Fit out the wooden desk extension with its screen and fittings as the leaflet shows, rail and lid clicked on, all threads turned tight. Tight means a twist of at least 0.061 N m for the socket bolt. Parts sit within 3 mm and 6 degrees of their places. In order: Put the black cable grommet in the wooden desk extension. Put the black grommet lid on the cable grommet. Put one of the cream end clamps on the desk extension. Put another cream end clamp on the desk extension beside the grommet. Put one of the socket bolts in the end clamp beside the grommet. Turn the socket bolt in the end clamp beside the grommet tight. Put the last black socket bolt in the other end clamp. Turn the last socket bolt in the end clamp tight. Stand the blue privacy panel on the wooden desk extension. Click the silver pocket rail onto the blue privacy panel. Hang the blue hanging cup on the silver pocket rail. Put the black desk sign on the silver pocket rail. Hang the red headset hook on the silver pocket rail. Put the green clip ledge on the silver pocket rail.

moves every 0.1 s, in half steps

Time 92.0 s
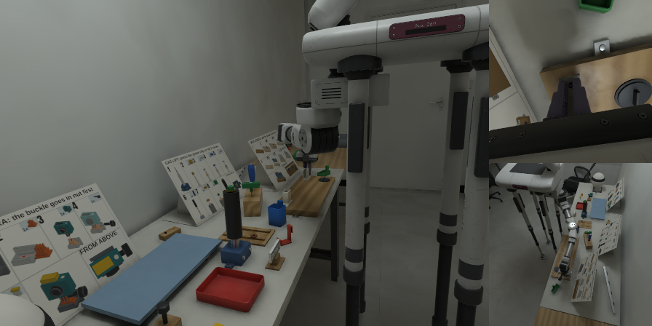C513 R584618663501600500595499468010e545547582

R500500500500396500500
R500500500500396500500
R500500500500396500500
R500500500500396500500
R500500500500394500500
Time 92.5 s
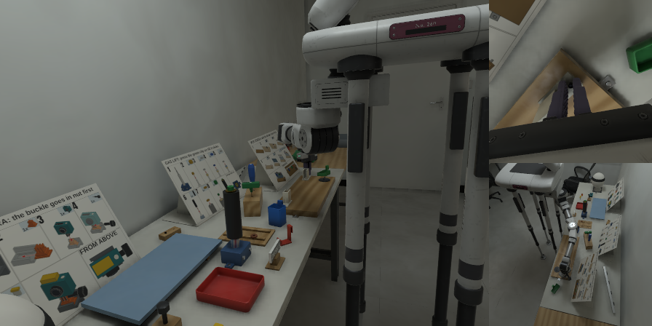C513 R584618663501600500580499560010e545547582

R500500500500394500500
R500500500500396500500
R500500500500396500500
R500500500500394500500
R500500500500394500500
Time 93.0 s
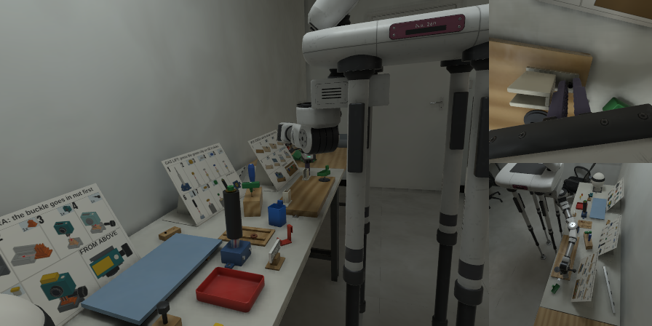C513 R584618663501600500494500600010e545546582

R500500500498400501490
R500500500498426501500
R502500499500456500500
R502500499500480500500
hold
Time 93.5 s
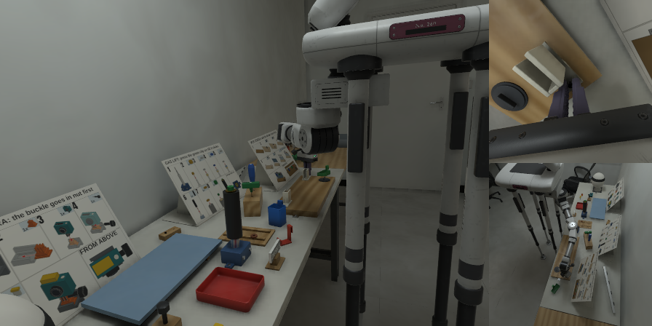C513 R584618663501600500440501580008e545546582

hold
R500500500500500500500
hold
hold
R500500500500530500500
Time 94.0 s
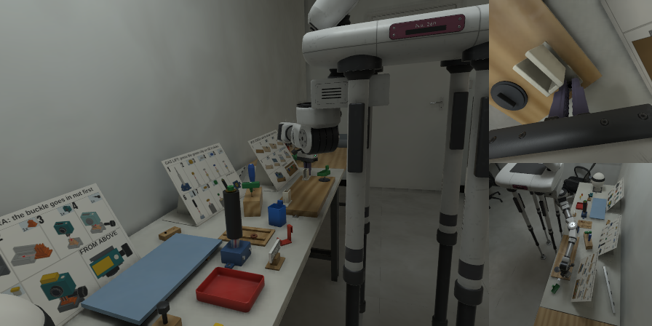C513 R584618663501600500440501580007e545546582

R500500500500564500500
R500500500500586500500
R500500500500598500500
R500500500500604500500
R500500500500604500500
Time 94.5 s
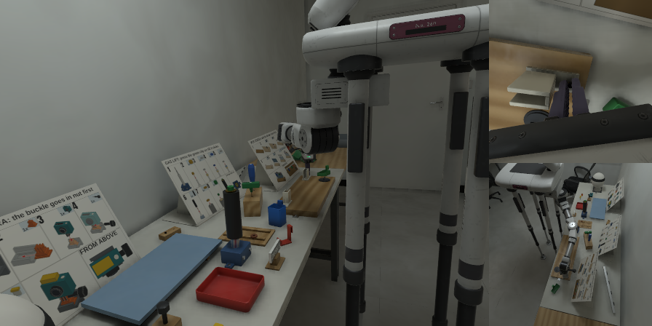C513 R584618663501600500514500599007e545546582

R500500500500604500500
R500500500500604500500
R500500500500604500500
R500500500500604500500
R500500500500606500500
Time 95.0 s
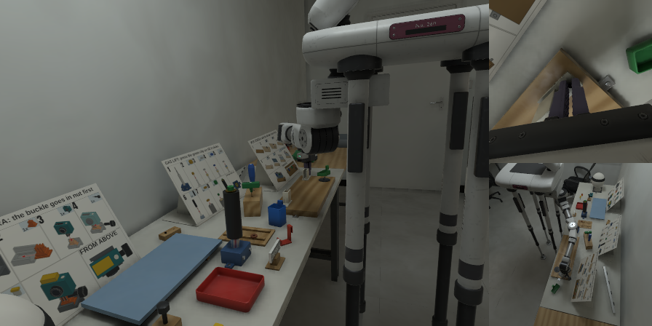C513 R584618663501600500590499544007e545547582

R500500500500606500500
R500500500500604500500
R500500500500604500500
R500500500499604498500
R500500500499606498500
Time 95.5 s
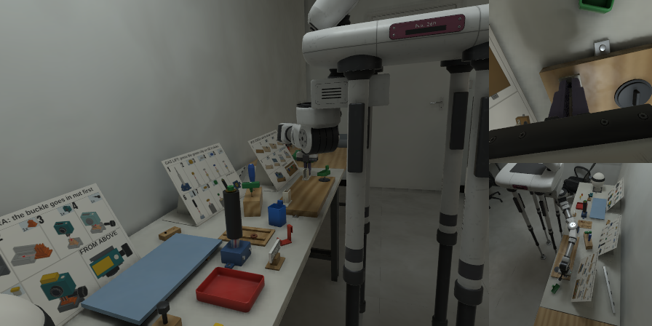C513 R584619663501600500591500459007e545547582

R500500500500606500500
R500500500500604500500
R500500500500604500500
R500500500500604500500
R500500500500604500500
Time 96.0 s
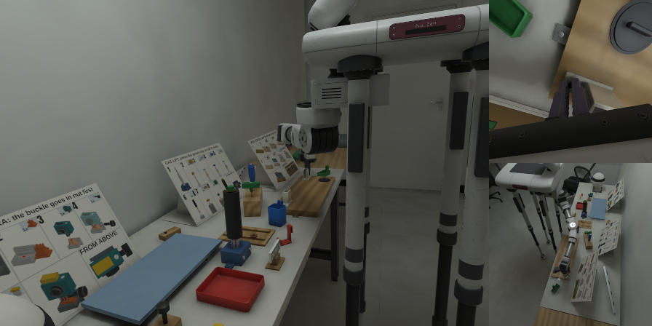C513 R584619663501600500507500400007e545547582

R500500500500606500500
R500500500500606500500
R500500500500604500500
R500500500500604500500
R500500500500604500500
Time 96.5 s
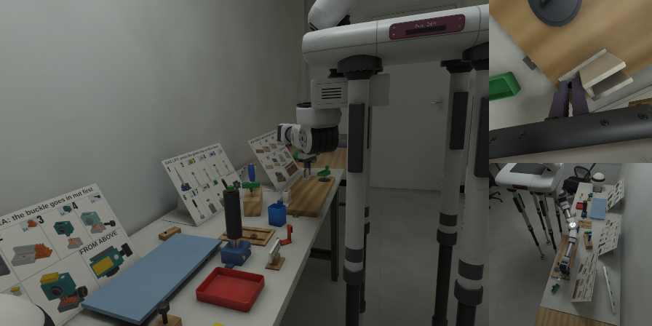C513 R584619663501600500421501439007e545547582

R500500500500606500500
R500500500500600500510
R500500500500574500503
R500500500500544500500
R500500500500520500500
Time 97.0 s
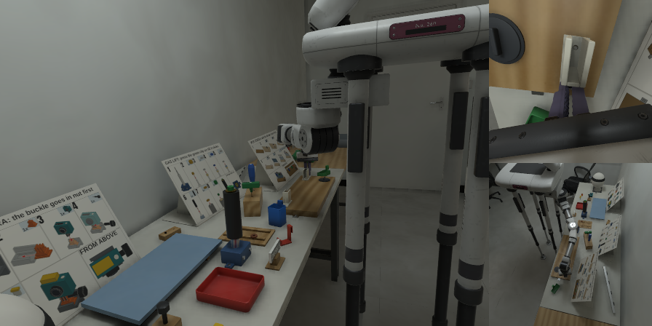C513 R584619663501600500400501507007e545548582

R500500500500506500500
hold
hold
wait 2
R500500500500470500500
R500500500500438500500
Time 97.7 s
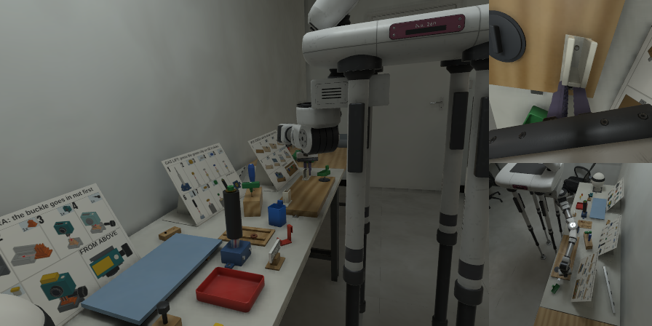C513 R584619663501600500400501504010e545548582

R500500500500414500500
R500500500500402500500
R500500500500396500500
R500500500500396500500
R500500500500396500500
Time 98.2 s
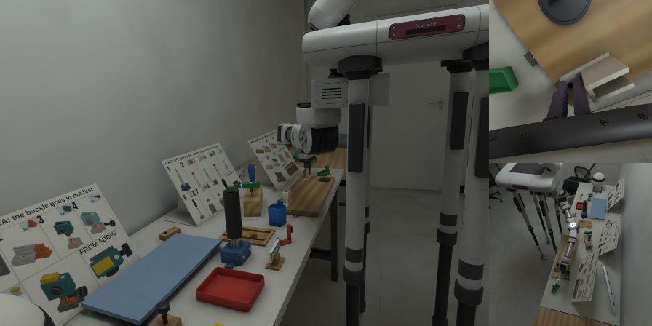C513 R584619663501600500442501419010e545547582

R500500500500396500500
R500500500500396500500
R500500500500396500500
R500500500500394500500
R500500500500394500500
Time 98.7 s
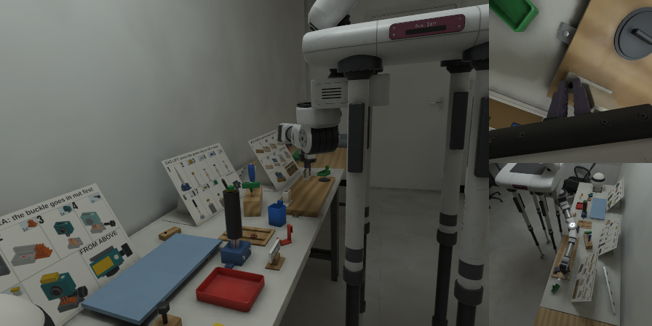C513 R584619663500600500535500406010e545547582

R500500500500396500500
R502498499500396500500
R502498499500396500500
R500500500500396500500
R500500500500396500500
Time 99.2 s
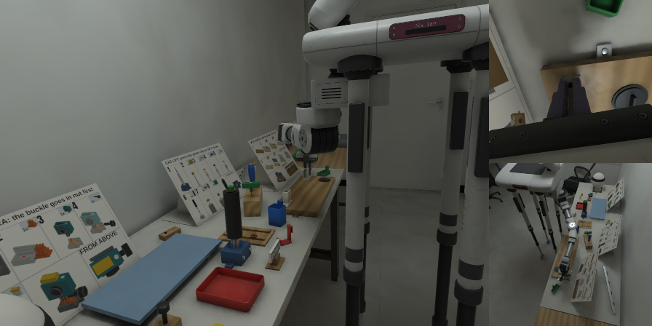C513 R584619663501600500594499467010e546547582

R500500500500396500500
R500500500500394500500
R500500500500394500500
R500500500500396500500
R500500500500396500500
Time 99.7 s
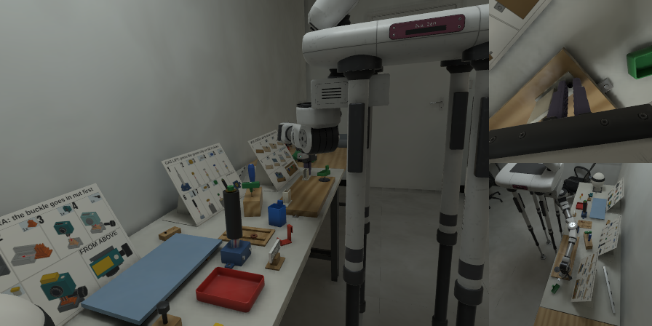C513 R584619663501600500574499568010e545547582

R500500500500396500500
R500500500498396501500
R498500501498394501500
R500500500500394500500
R500500500501396502500e497506499
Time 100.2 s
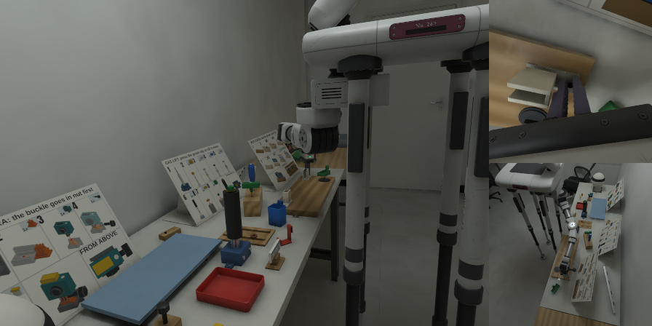C513 R584619663502600500494500600010e545546582

R500500500500402500490
R500502500500426500500
R499500498500454500500
R500500500500480500500
R500500500500494500500
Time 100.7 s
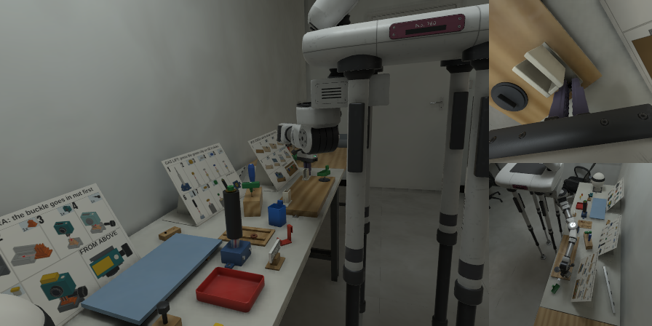C513 R584619663501600500440501580007e545547582

R500500500
hold
hold
hold
R500500500500530500500
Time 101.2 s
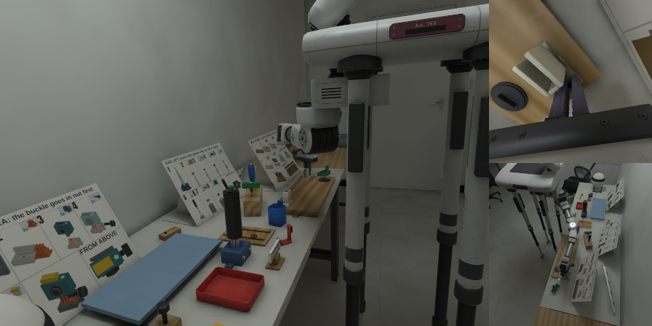C513 R584619663501600500442501582007e545547582

R500500500500562500500
R500500500500586500500
R500500500500598500500
R500500500500604500500
R500500500500604500500
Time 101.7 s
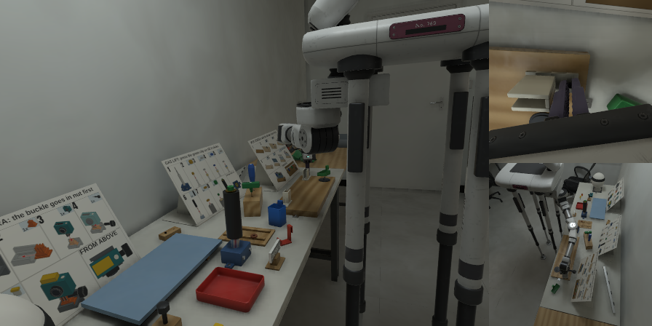C513 R584619663501600500514500599007e545547582

R500500500500604500500
R500500500500604500500
R500500500500606500500
R500500500500606500500
R500500500500604500500
